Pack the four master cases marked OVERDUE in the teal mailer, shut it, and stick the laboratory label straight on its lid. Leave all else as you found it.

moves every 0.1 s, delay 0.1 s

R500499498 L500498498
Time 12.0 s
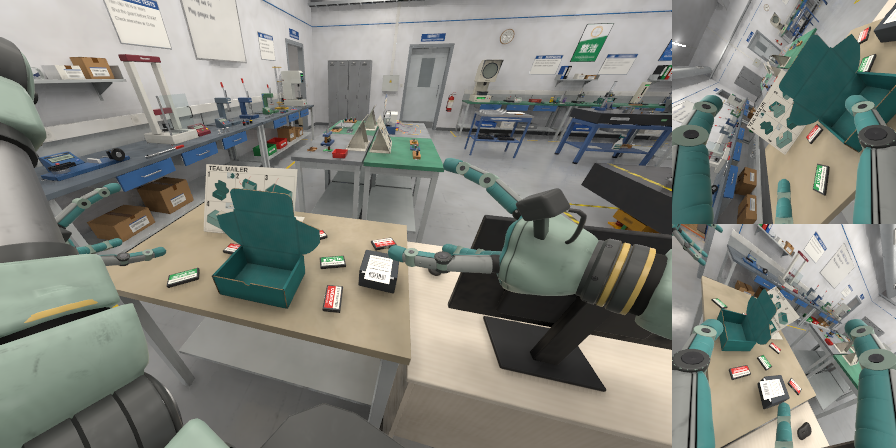C533 R538547318440519578577487563142t500418647i571541647m429541647e630573252 L399567345536519591582540460142t500582647i571459647m429459647e414501312 E530533

E490504
E464514
E431527
E404538
E395542
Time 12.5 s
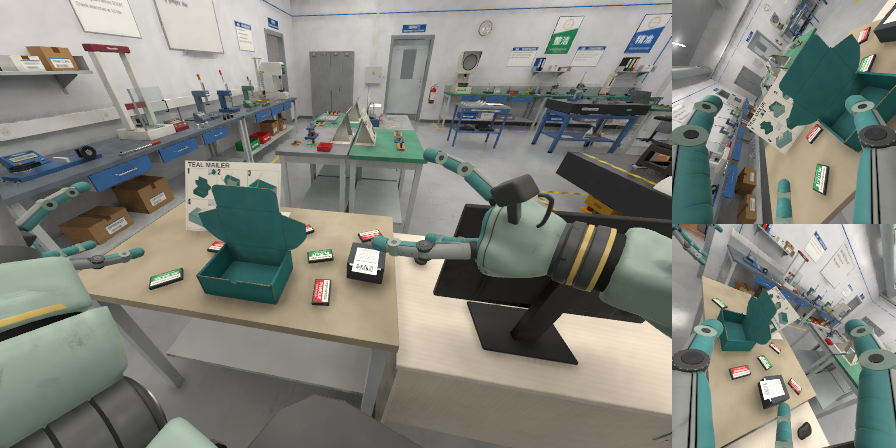C536 R529546321432519571570487570142t500418647i571541647m429541647e626572265 L387566334526519595586540468142t500582647i571459647m429459647e406500302 E524535

E409537
E440524
L501499499
hold
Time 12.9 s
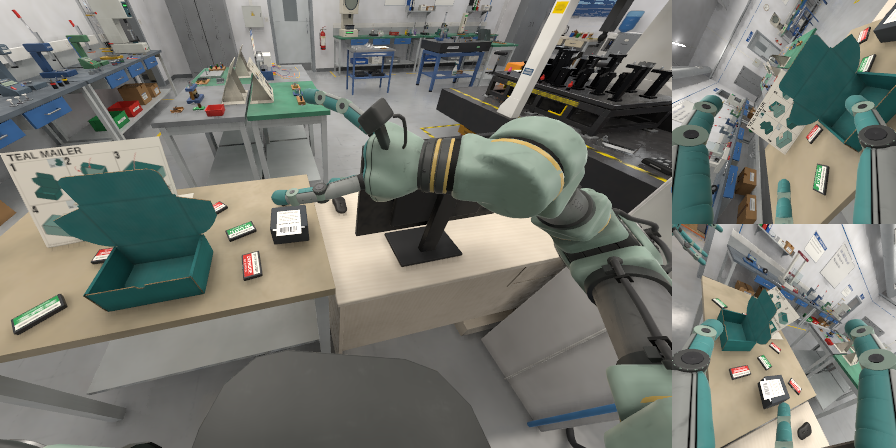C544 R493543325410519540539487591142t500418647i571541647m429541647e604569310 L356563284489519598592540503142t500582647i571459647m429459647e385496261 E502544

hold
hold
hold
hold
B500501501
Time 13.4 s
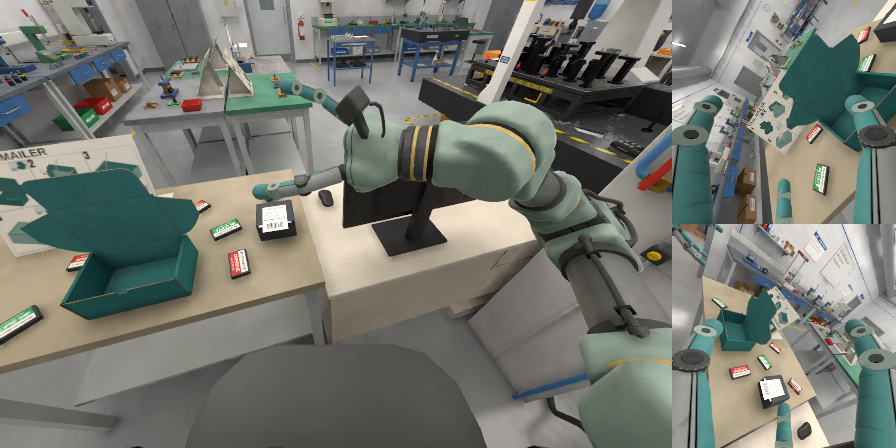C545 R489542325409519537535487593142t500418647i571541647m429541647e600569314 L354563278485519597592540507142t500582647i571459647m429459647e384496257 E500545

B500506504
B499516511
B499528519
B498539527
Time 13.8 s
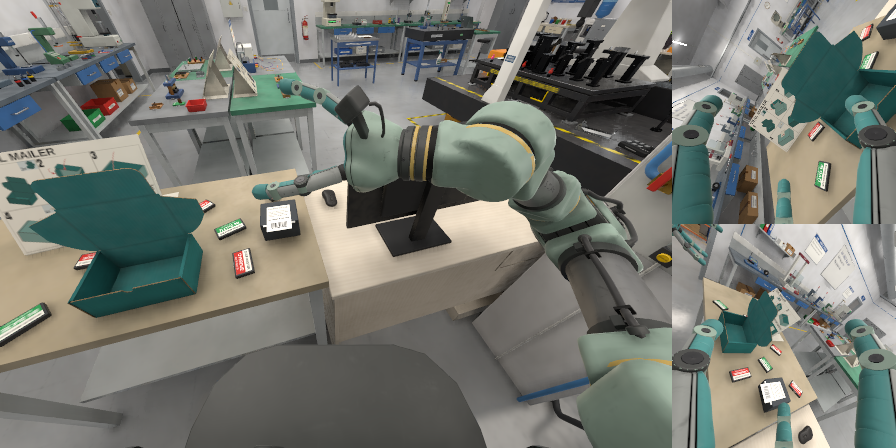C545 R488542325409518537535488593142t500418647i571541647m429541647e600569313 L353562278485519597591540507142t500582647i571459647m429459647e383496257 E500545

B498549534
B497556539
B496561542
B496563544
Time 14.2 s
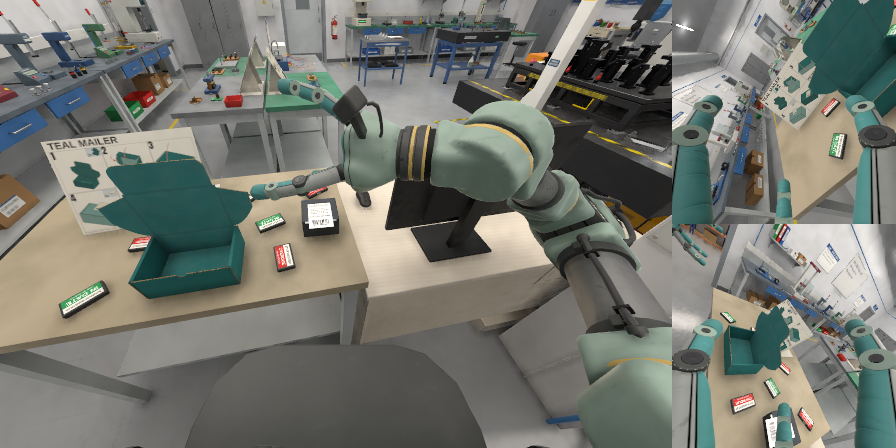C545 R488542324409519536535488593142t500418647i571541647m429541647e604569313 L354563278485519597592540507142t500582647i571459647m429459647e387497258 E500545

B496564544
B496561543
B496558540
B497551536
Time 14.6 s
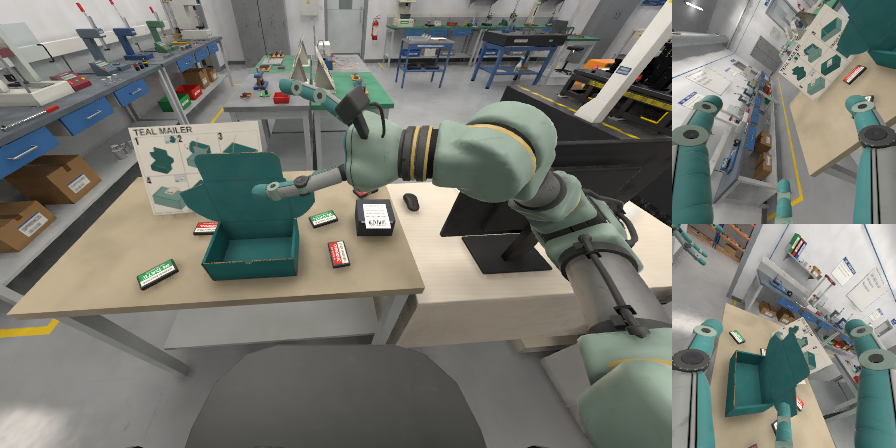C545 R489542324409519537535487593142t500418647i571541647m429541647e605569312 L354563278485519597592539507142t500582647i571459647m429459647e388496258 E500545

B498543530
B498533523
B499522516
B500511508
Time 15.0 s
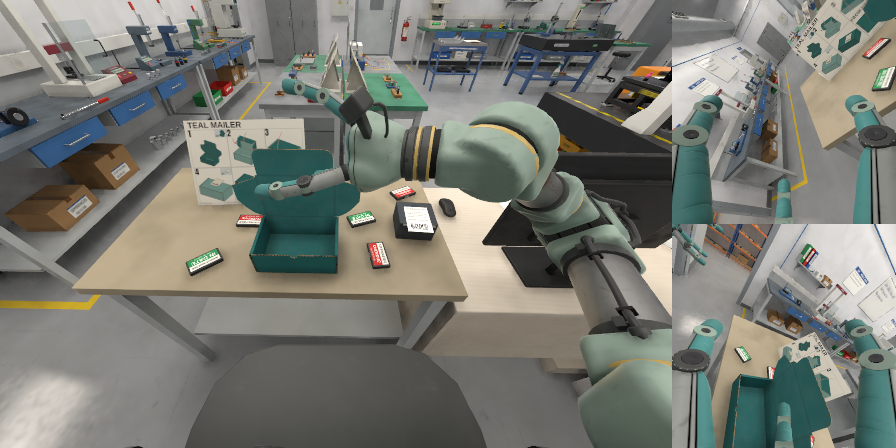C545 R490542324409519537535487593142t500418647i571541647m429541647e605569313 L355563278485519597592539506142t500582647i571459647m429459647e388496257 E500545

B507505507
B519507512
B533512522
B543517529
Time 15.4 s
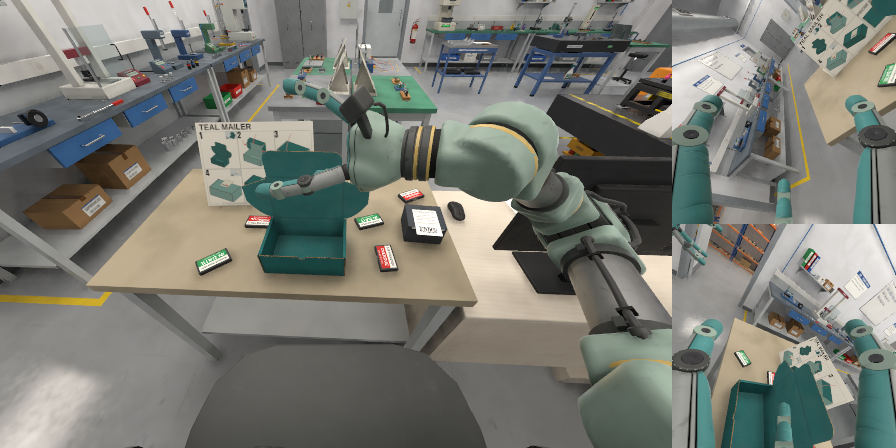C545 R489542325409518537535487593142t500418647i571541647m429541647e601569314 L354562279485518597591540507142t500582647i571459647m429459647e384496259 E500545

B547519532
B544518530
B535514524
B522509515
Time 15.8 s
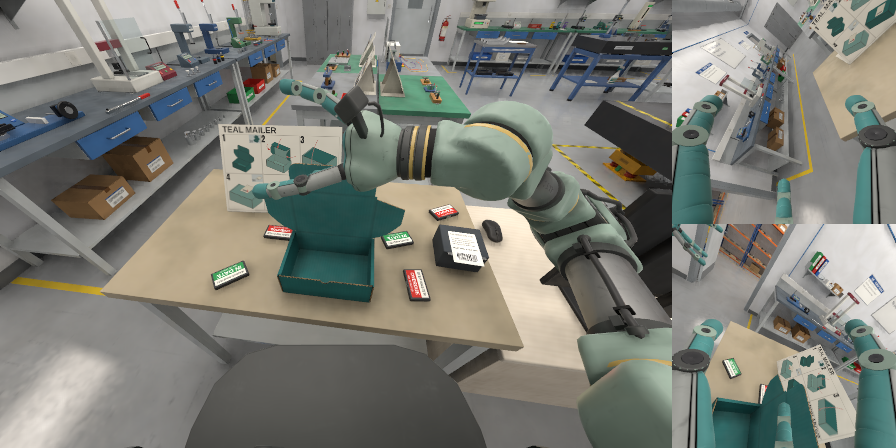C546 R489543325409520536535488593142t500418647i571541647m429541647e603569309 L354564278485520597592539506142t500582647i571459647m429459647e386496254 E500545

hold
hold
hold
hold
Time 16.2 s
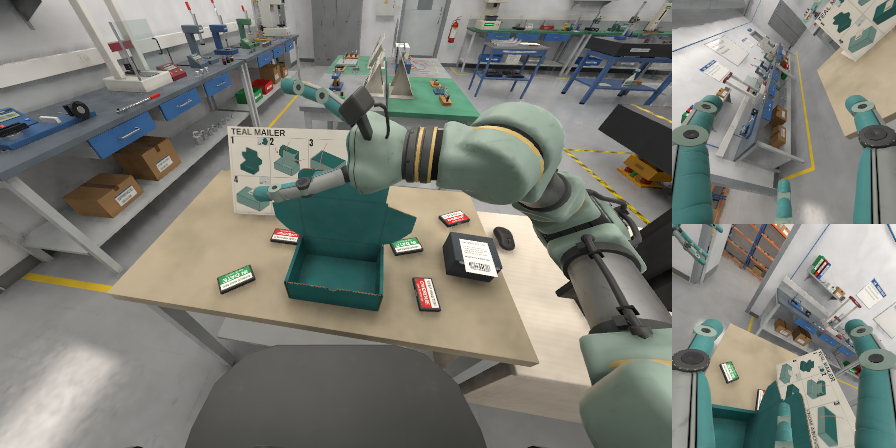C545 R489542323409518537535487593142t500418647i571541647m429541647e601568314 L355563277485518597592540507142t500582647i571459647m429459647e384496255 E500545

hold
hold
hold
hold
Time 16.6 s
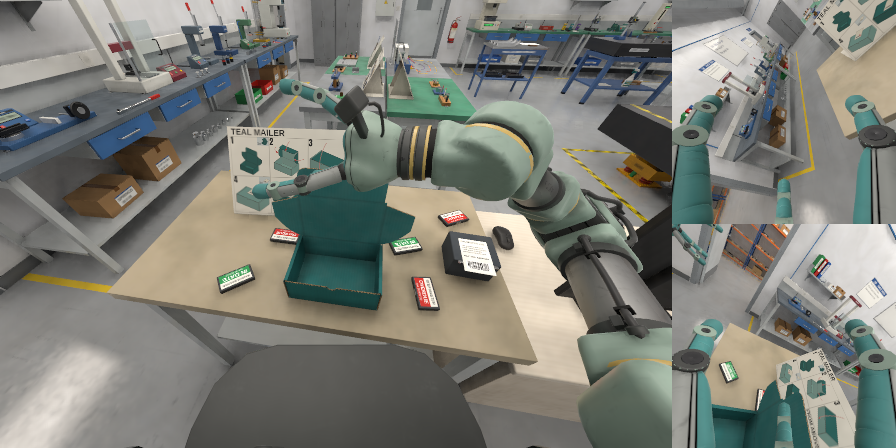C545 R488543325409519537535488593142t500418647i571541647m429541647e601569313 L354563278485519597592540506142t500582647i571459647m429459647e384496257 E500545

hold
hold
hold
hold
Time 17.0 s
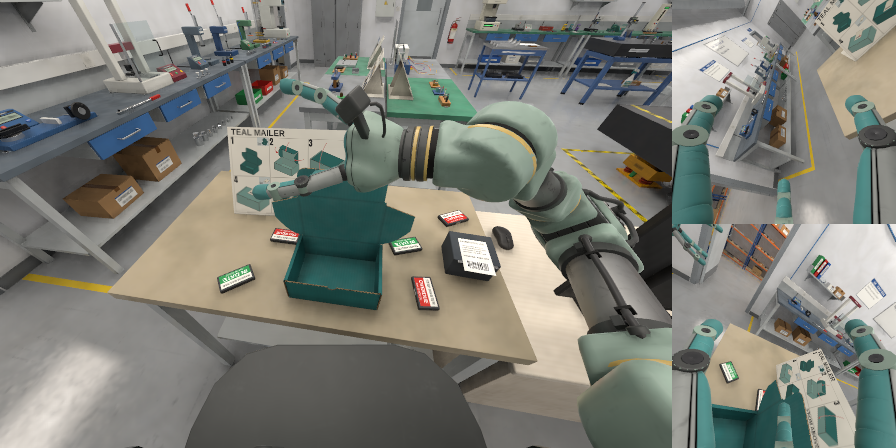C545 R489542324409519537535487593142t500418647i571541647m429541647e600569314 L354563278485519597592540507142t500582647i571459647m429459647e384496257 E500545

hold
hold
R503508503497501500500t500507500i494496500m506496500 Lt500492500i493504500m507504500
R506518509493503499500t500509501i495497501m505497501 Lt500488500i489506500m511506500
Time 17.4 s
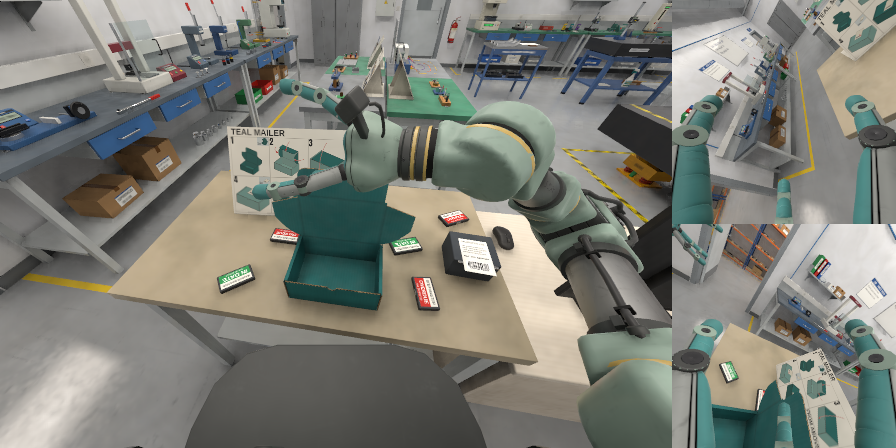C545 R489542325409519537535488593142t500418647i571541647m429541647e600569314 L354563278485519597592540507142t500582647i571459647m429459647e384496257 E500545

R511532515487505498500t500513504i483490505m517490505 Lt500489500i490506500m510506500
R515542518482507498500t500502499i497499499m503499499 Lt500491500i491505500m509505500
R521549516478509497500 Lt500494500i490506500m510506500
R526551512477509497500i504502497m496502497 Lt500495500i490506500m510506500
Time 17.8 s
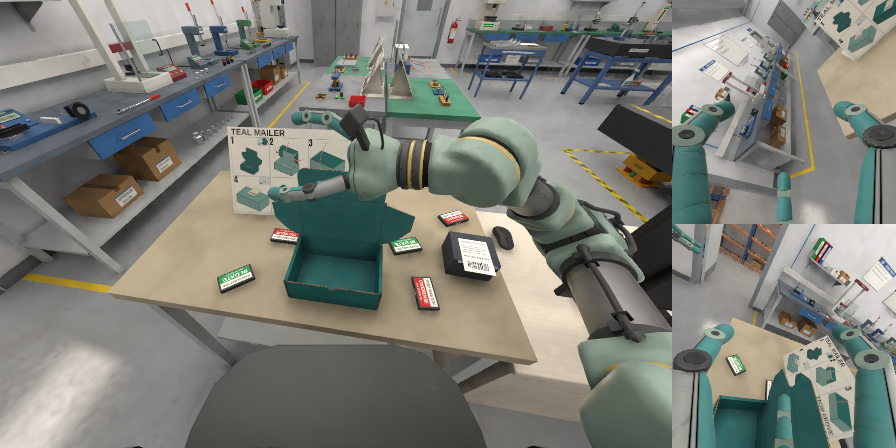C545 R491552329411525538539499592123t500429648i559534649m441534649e603573312 L354563278485519597592540507119t500568647i558466647m442466647e384496257 E500545

R531550507476510497500t500501499i501500498m499500498 Lt500495500i491506500m509505500
R535549503476510497500t500510502i488493502m512493502 Lt500493500i490506500m510506500
R538546499476510497500t500523502i471483501m529483501 Lt500492500i490506500m510506500
R540545496476509497500t500501500i501501500m499501500 Lt500492500i496502500m504502500
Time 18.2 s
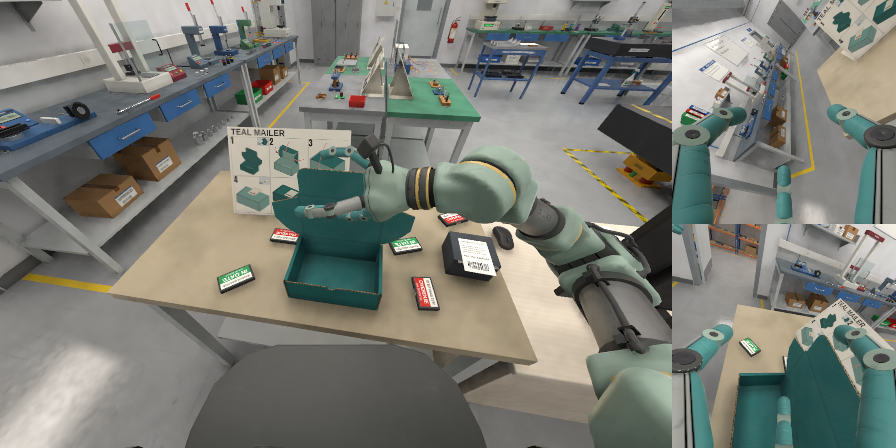C545 R500568332416538539549520585116t500432647i557533648m443533648e609580306 L354563278485519597592540507095t500560647i546474647m454473647e384496257 E500545

R542543494476509497500t500493498 Lt500492500i496502500m504502500
R544542493476509497500 Lt500492500
R546540492476510497500t500495499 Lt500501499i495502499m505503499
R547538491476510497500 Lt500490498i482510496m518510496
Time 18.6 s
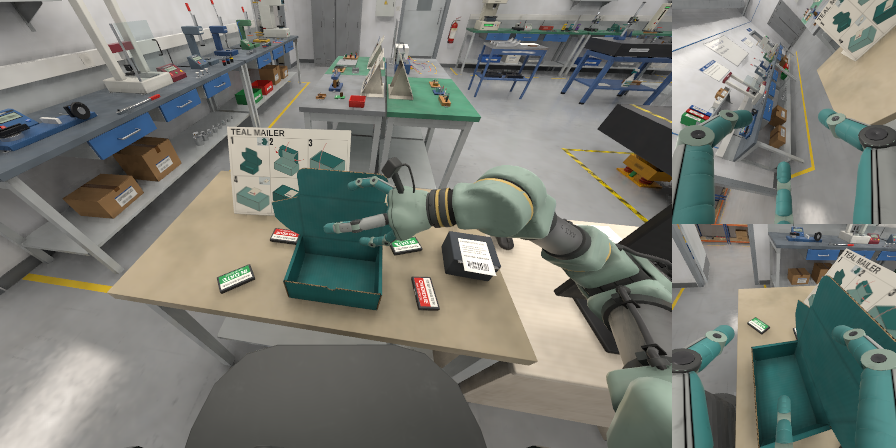C545 R513582331421550536557539572122t500430646i559534647m441534647e619584296 L354563278485519597592540507082t500551647i542476647m458476647e384496257 E500545

R548537490476510497500 Lt500499500i499501500m501501500
R548537490476509497500 Lt500486499i489506498m510506498
R549536491476509497500 Lt500500501i509495502m491495502
R549536492476509497500 Li507496501m493496501
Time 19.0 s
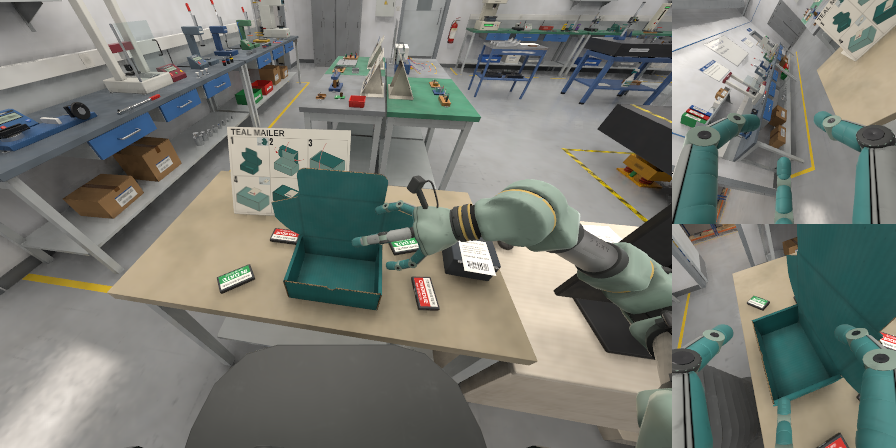C545 R527594328426560530565553554124t500430647i561535647m439535647e629585284 L354563278485519597592540507063t500543646i532481645m468481645e384496257 E500545

R549536493475509497500
R549537494475510497500
R548538496475510497500 Lt500501500
R546540498476510496500
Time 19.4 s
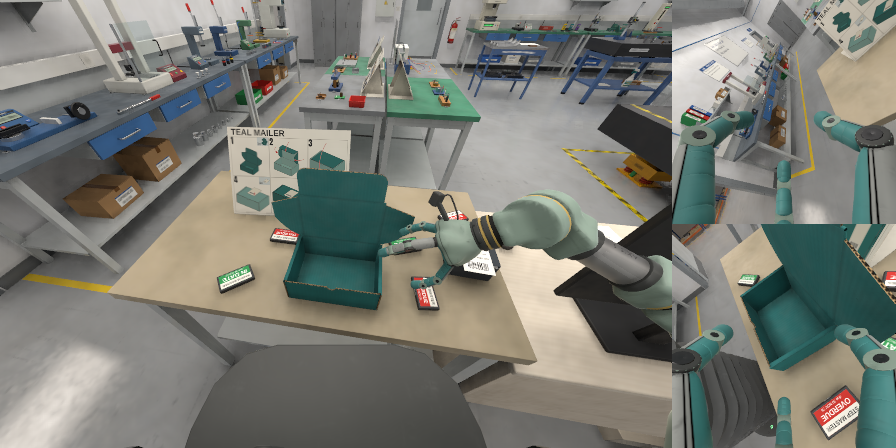C545 R542606326430569520571562533124t500430647i561535647m439535647e636583273 L354563278485519597592540507077t500546647i540477647m460477647e384496257 E500545

R542543500476509496500
R536546502477509497500
R527544503479508497500
R517539502483507498500
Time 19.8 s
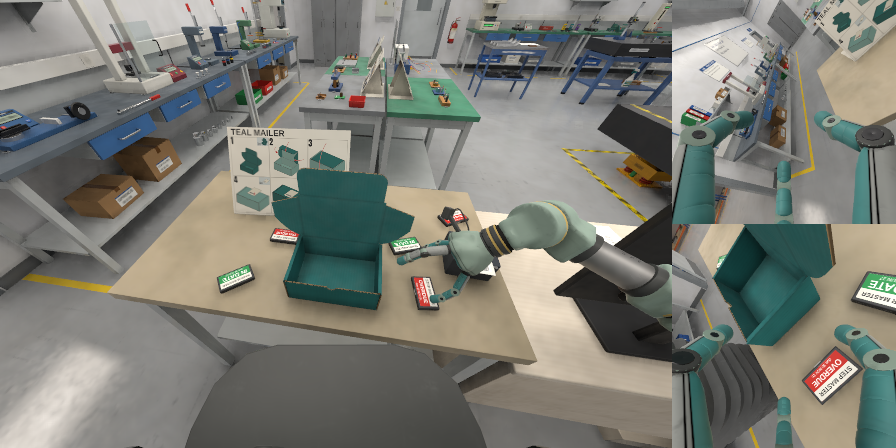C545 R555619326434575508575565509124t500430647i561535647m439535647e639582268 L354563278485519597592540507077t500547647i540477647m460477647e384496257 E500545

R509527501
hold
hold
hold
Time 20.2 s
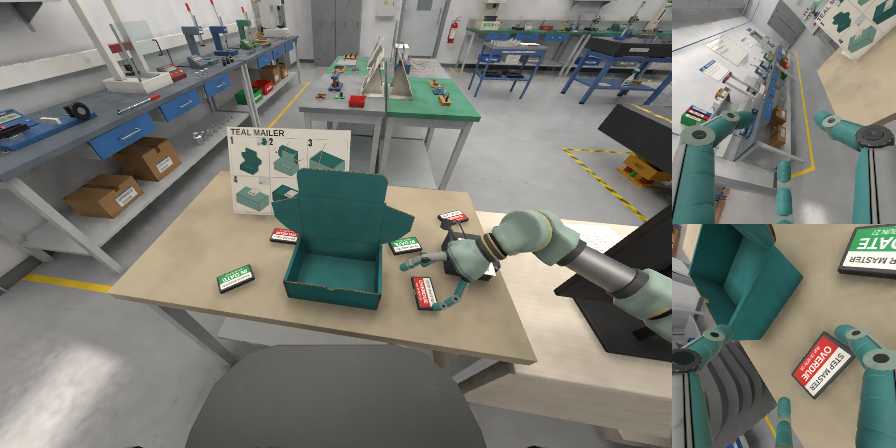C545 R558628327435576503576565498124t500430647i561535647m439535647e638585268 L354563278485519597592540507077t500547647i540477647m460477647e384496257 E500545

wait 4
R500498498 L501498498
R500497498
hold
hold
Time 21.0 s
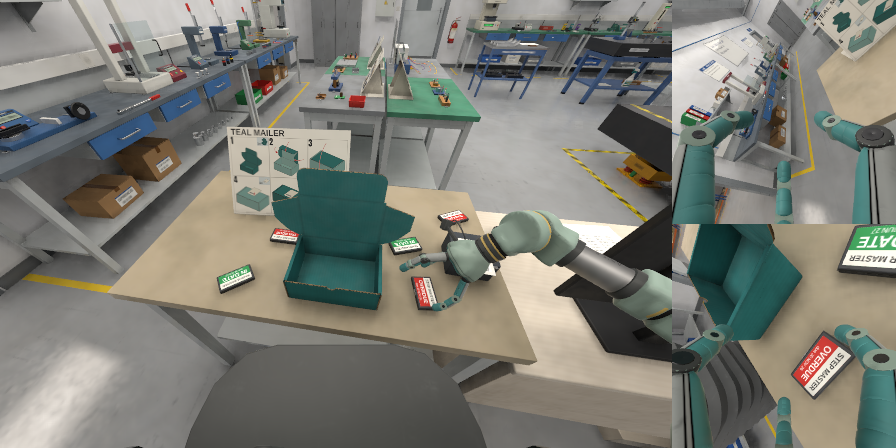C545 R558628326436576503576565498124t500430647i561535647m439535647e638585268 L354563278485519597592540507077t500547647i540477647m460477647e384496257 E500545

hold
hold
R502506500
R503513500499499500500
R503521500
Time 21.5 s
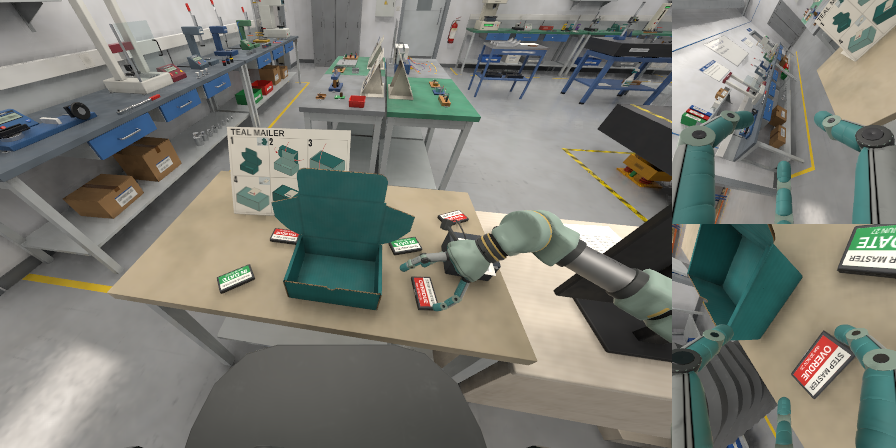C545 R558628327436576503576565498124t500430647i561535647m439535647e638585268 L354563278485519597592540507077t500547647i540477647m460477647e384496257 E500545

R503525500
R503525499
R502522499
R501515499
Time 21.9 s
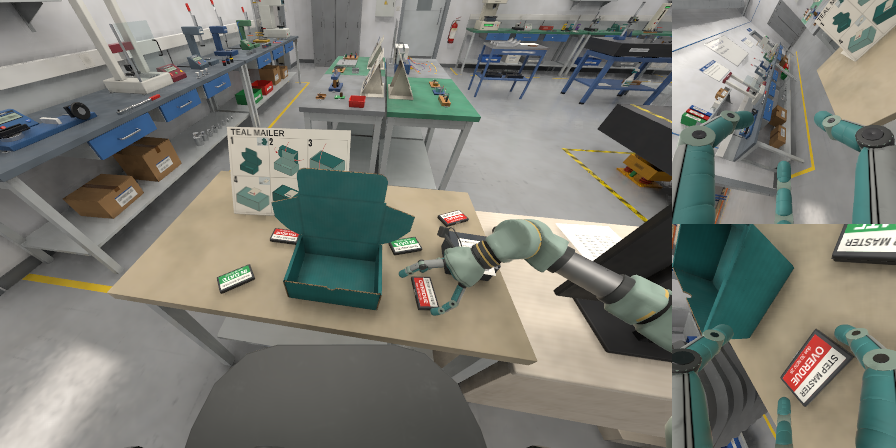C545 R559636327435576501576565498124t500430647i561535647m439535647e637587268 L354563278485519597592540507077t500547647i540477647m460477647e384496257 E500545

hold
hold
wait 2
R500500498500500500500t500510500i493497500m506497500
Rt500513500i490495500m510495500
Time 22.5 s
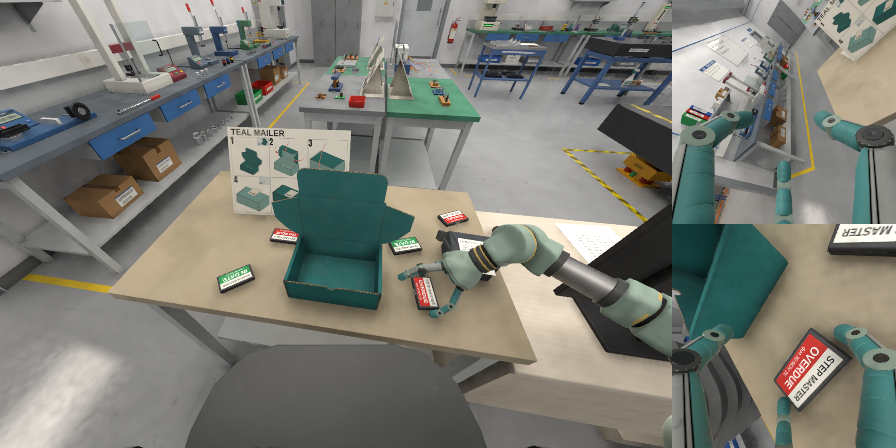C545 R559638327436577502577564498124t500430647i561534647m439535647e636589268 L354563278485519597592540507077t500547647i540477647m460477647e384496257 E500545

hold
Rt500500501i497499500m503499500
R500498499t500507501i485492501m515492501
Rt500520499i470483497m531483497
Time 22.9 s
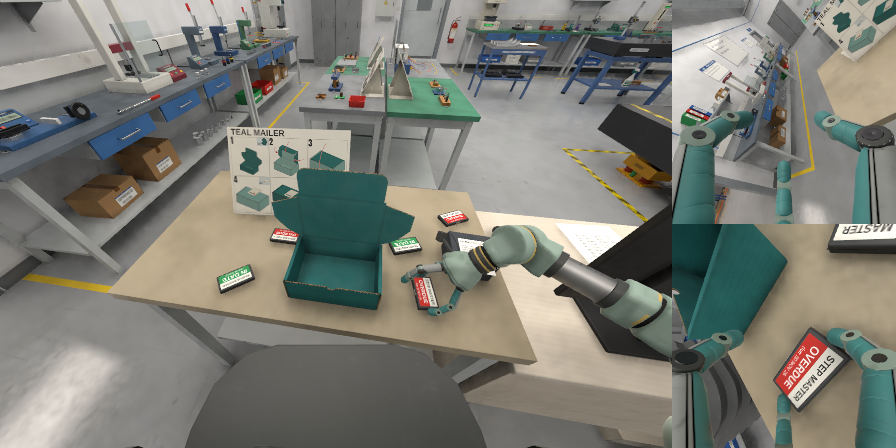C545 R559639327436577501577564498106t500441647i554531647m446531647e636589267 L354563278485519597592540507077t500547647i540477647m460477647e384496257 E500545

Rt500530496i459477492m542476492
hold
Rt500509499i462487494m537487494
Rt500476502i497510499m503511499
